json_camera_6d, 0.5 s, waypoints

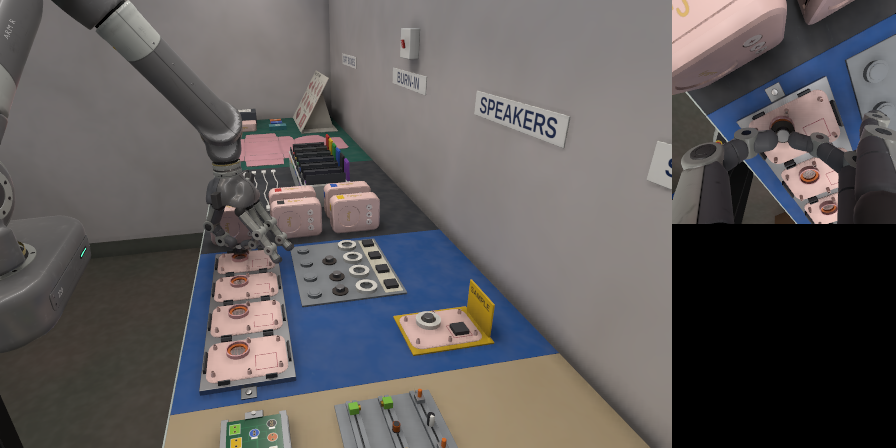R -222 53 1025, 6 91 40, 94 8 -32, 11, tips 0 -19 158, 30 110 169, 0 15 160, -30 108 169. Base. Camera 1307, -2 -91 -41
{"arm": {"position": [-0.222, 0.053, 1.025], "rotation": [0.329, -0.395, 0.858, 0.943, 0.083, -0.324], "gripper": 0.011, "thumb": [0.000, -0.019, 0.158], "index": [0.030, 0.110, 0.169], "middle": [0.000, 0.015, 0.160], "ring": [-0.030, 0.108, 0.169]}, "base": [0.000, 0.000, 0.000]}

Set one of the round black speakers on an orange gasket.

{"arm": {"position": [-0.223, 0.064, 1.025], "rotation": [0.329, -0.395, 0.858, 0.943, 0.083, -0.324], "gripper": 0.000, "thumb": [0.000, -0.018, 0.157], "index": [0.030, 0.115, 0.164], "middle": [0.000, 0.013, 0.159], "ring": [-0.030, 0.108, 0.169]}, "base": [0.000, 0.000, 0.000]}
